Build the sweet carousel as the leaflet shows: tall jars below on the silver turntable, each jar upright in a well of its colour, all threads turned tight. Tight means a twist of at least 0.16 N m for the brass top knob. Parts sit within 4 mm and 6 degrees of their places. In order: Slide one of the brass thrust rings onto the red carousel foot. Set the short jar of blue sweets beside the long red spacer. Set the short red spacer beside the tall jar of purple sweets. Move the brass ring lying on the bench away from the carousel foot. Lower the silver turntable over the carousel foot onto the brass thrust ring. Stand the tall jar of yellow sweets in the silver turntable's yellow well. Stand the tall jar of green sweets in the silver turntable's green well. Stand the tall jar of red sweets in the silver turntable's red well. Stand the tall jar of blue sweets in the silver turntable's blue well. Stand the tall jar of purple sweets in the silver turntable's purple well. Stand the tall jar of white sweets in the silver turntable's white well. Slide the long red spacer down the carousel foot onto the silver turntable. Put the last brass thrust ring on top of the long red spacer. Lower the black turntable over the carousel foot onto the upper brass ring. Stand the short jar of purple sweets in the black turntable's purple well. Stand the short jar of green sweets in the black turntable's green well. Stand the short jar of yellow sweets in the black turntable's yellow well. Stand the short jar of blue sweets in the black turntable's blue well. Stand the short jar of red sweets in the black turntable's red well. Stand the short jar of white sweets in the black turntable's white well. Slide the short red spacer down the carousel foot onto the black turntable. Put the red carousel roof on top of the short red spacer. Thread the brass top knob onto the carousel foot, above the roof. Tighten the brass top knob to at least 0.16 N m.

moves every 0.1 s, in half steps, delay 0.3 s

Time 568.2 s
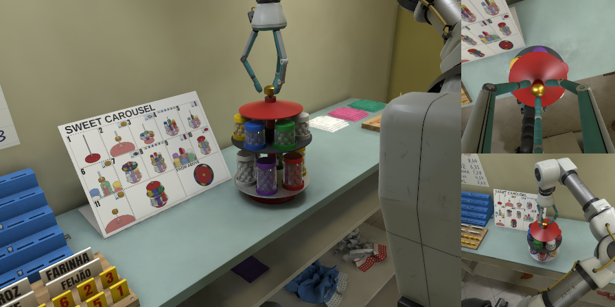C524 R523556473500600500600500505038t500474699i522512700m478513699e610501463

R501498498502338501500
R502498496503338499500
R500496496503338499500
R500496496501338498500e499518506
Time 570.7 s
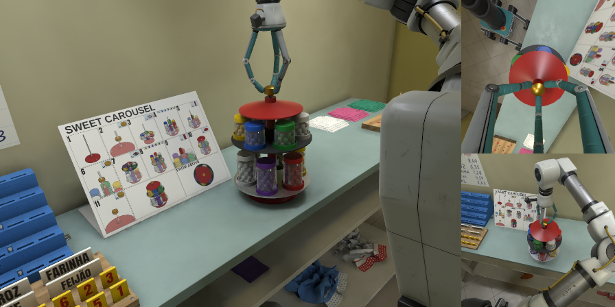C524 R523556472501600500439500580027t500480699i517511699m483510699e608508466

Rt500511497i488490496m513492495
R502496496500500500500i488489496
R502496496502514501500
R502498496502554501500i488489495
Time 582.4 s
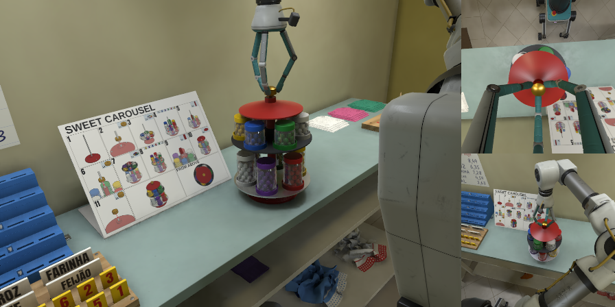C524 R523557472500600500401500488026t500481699i518510699m484510699e611490457

Rt500513496i485489494m514488494
R500496496500490500500t500504499i495496499m505496499e504500500
R500496496500450500500t500499500i501500500m499500500e505508504
R500498496500404500500t500499500i501500500m499501500
R500498496500366500500t500498500i502500500m499501500
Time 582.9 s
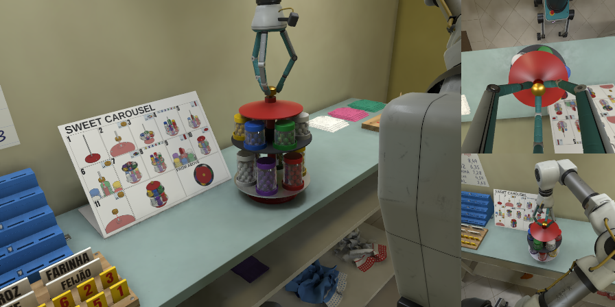C524 R523557472500600500400500490026t500481699i518510699m484510699e611490457

R499498497500348500500t500498500i502501500m500502500e502526514
R499496497502342501500t500495500i504502500m497502500
R500496496502340501500i503502500
R500498496502338501500
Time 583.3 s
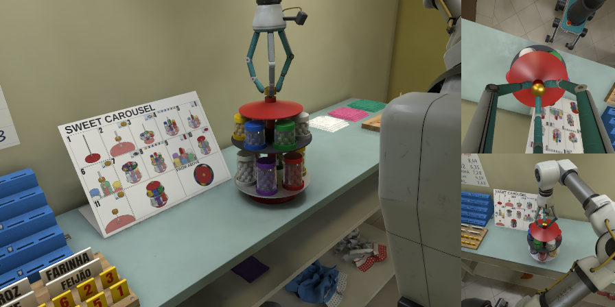C524 R523557472500600500417500444031t500478700i520511700m481511700e611492458

R500498496501338498500i500501500e499526513
R499498497501338498500
R499496497501338498500
R500498496500338500500e500522511
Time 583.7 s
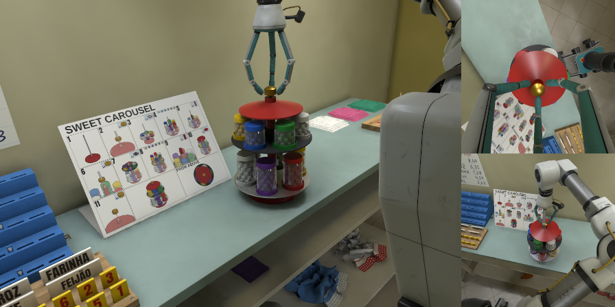C524 R523557472499600500488500401039t500474700i523513700m478513700e611496460

R501498498500338500500
R500498496500338500500
R500498496502338501500
R499498497502338501500e500522509
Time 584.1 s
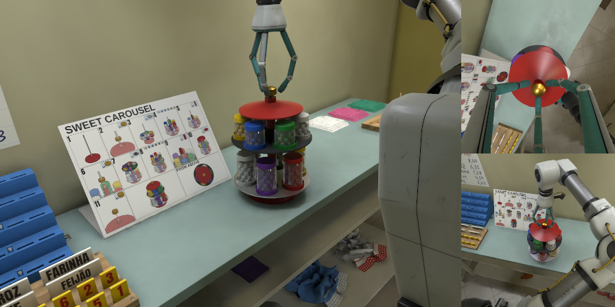C524 R523557472500600500569500427039t500474700i523513700m478513700e610499462

R499498497500338500500
R502496496501338498500
R500498496501338498500e499520508
R499498497502338501500
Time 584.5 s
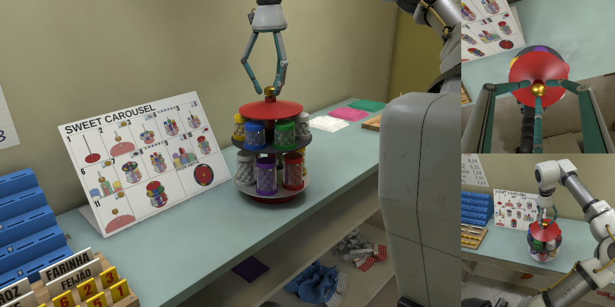C524 R523557472499600500600501506039t500474700i523513700m478513700e610503464

R500496496500338500500
R502496496500338500500e499516506
R499496497500338500500
R499498497500338500500
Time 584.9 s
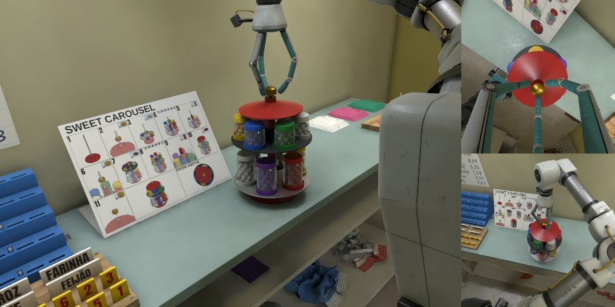C524 R523557472500600500560500580039t500474700i523513700m478513700e609505465

R500498496500338500500
R502498496503338499500e498516505
R499498497503346499500
R500496496502386501500
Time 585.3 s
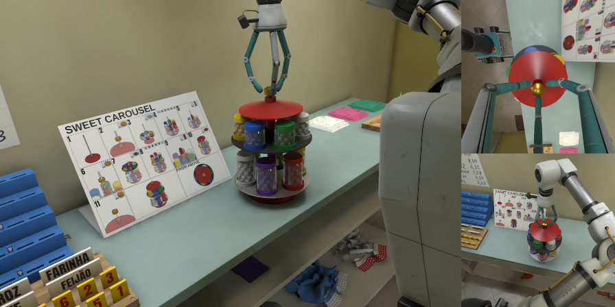C524 R523556472499600500477500597039t500474700i523513700m478513700e609508466

R500498496500434500500
hold
hold
hold
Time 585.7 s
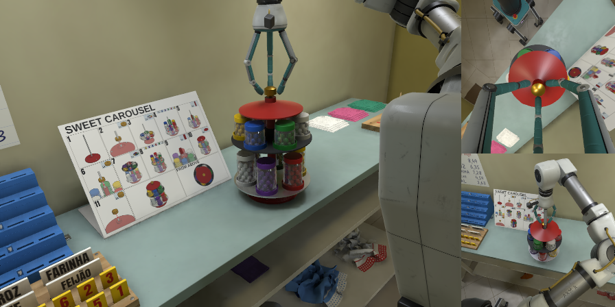C524 R523557472499600500417499555039t500474700i523513700m478513700e608510467

hold
Rt500503500i497498500m503498500
R499498497501502498500t500506500i495497500m505497500
R499496497501504498500
R499496497501512498500t500506500i495497500m505497500
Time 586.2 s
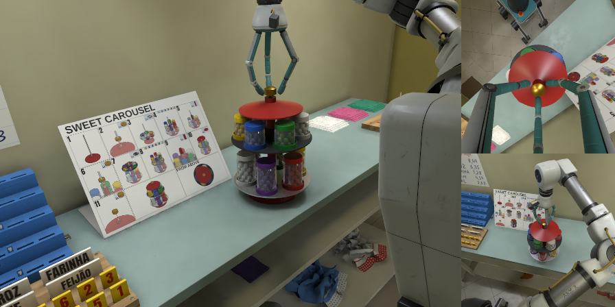C524 R523557472499600500413499549039t500474700i523513700m478513700e608511467

R500496496500548500500t500502499i498499499m502499499
R500498496500590500500t500508498i491495497m509494497e506490496
R500498496500624500500t500513495i483491493m516489493
R500496496500640500500t500517494i478489491m521486491
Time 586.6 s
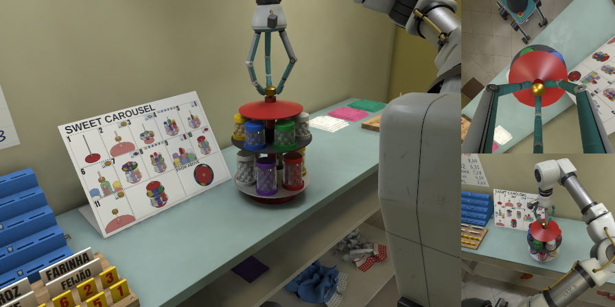C524 R523557472500600500415500552029t500479700i519511700m482511700e608510467

R499496497502646501500i478489492
R499496497502648501500e509488495
R499494497502650501500
R499494497502650501500
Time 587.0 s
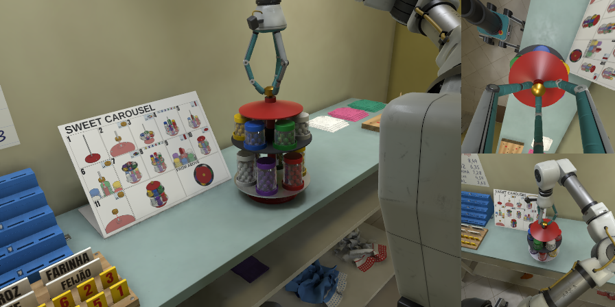C524 R523557472501600500462500592026t500481699i517510699m484511699e608509466

R499494497500650500500e507486494
R500494496500650500500
R500494496502650501500
R500494496502650501500e510486493
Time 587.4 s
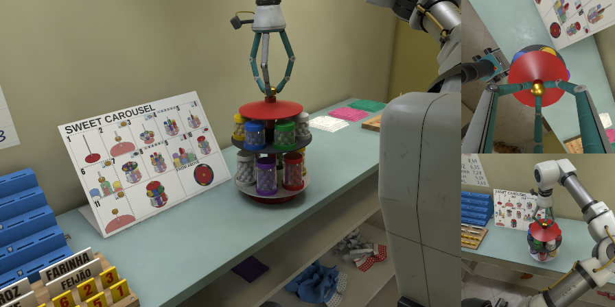C524 R523557472501600500540499592026t500481699i517509699m483510699e609506465

R500494496502650501500
R500494496500650500500
R499494497500650500500e503484493
R499494497500652500500i479490492m519485492
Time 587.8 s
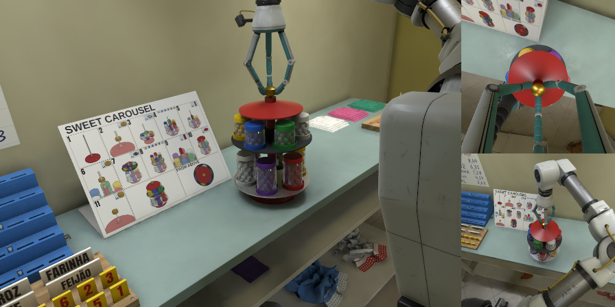C524 R523557472500600500594499535026t500481699i517510699m484510699e609504464

R500494496502652501500
R500494496502650501500e509482491
R500494496502650501500
R500494496502650501500
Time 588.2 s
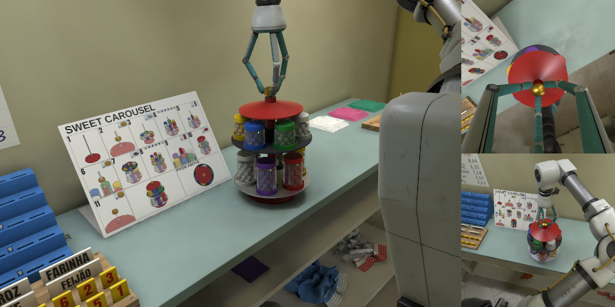C524 R523557472501600500590499456026t500481699i517510699m483510699e610501463

R500494496500650500500e504482491
R500494496500650500500
R500494496500650500500
R500494496500650500500e503478488
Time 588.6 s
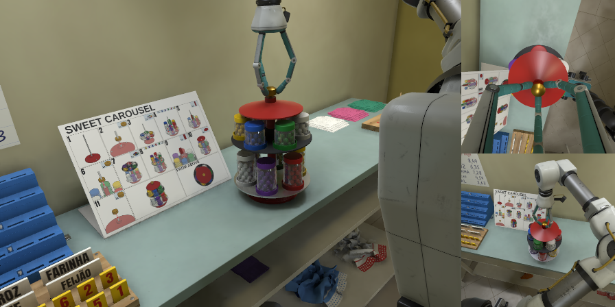C524 R523557472500600500530500405026t500481699i517510699m483510699e610498462

R500494496502650501500
R500492496502650501500
R499494497502650501500
R499492497500644500500e501478487
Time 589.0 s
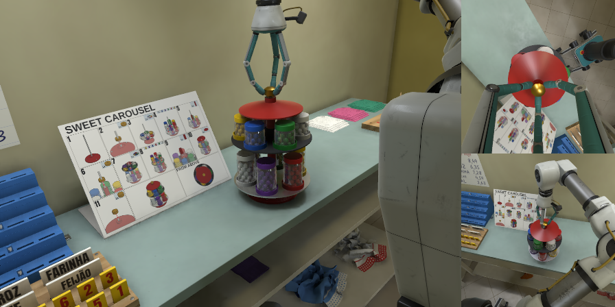C524 R523557472500600500452500412025t500481699i517510699m483510699e611495460

R499494497500606500500
R499492497500562500500
hold
hold
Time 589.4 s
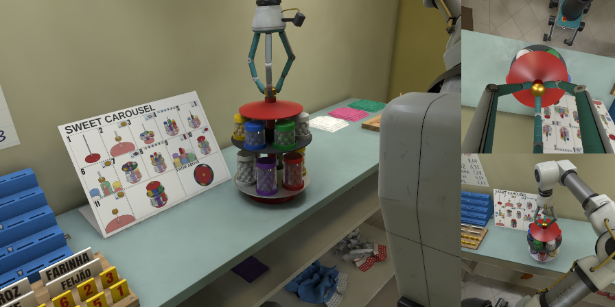C524 R523557472500600500404500472026t500481699i517510699m483510699e611491458

hold
hold
Rt500512497i484492495m515489494
R502494496500490500500t500504499i495497498m505496498
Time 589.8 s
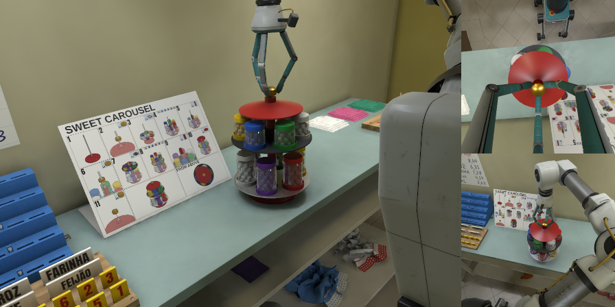C524 R523557472500600500400500490026t500481699i517510699m483510699e611490457

R502494496500450500500t500499500i501500500m499500500
R502494496500404500500t500499500i501501500m499501500
R502496496500366500500t500498500i502500500m499501500
R499498497500348500500t500498500i502501500m499502500e502530516
R499500497500342500500t500497500i503501500m498502500
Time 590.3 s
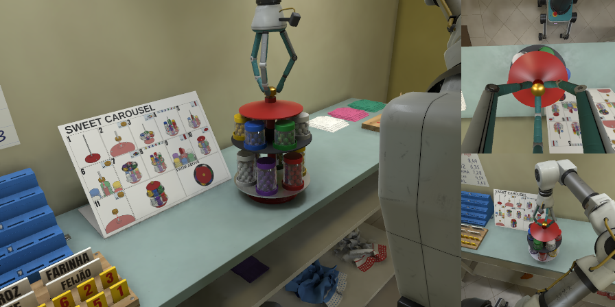C524 R523557472500600500403500478029t500479699i518511699m481510700e611490457

R499498497500340500500
R500498496500338500500m498501500e499524513
R502498496500338500500t500499500i501501500
R500498496502338501500t500499500
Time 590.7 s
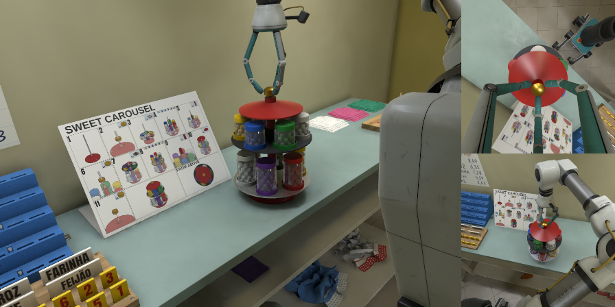C524 R523557472500600500448500415035t500476699i521512699m479512700e611494459

R500498496502338501500t500499500
R500498496502338501500e500522511
R499498497500338500500
R499496497501338498500
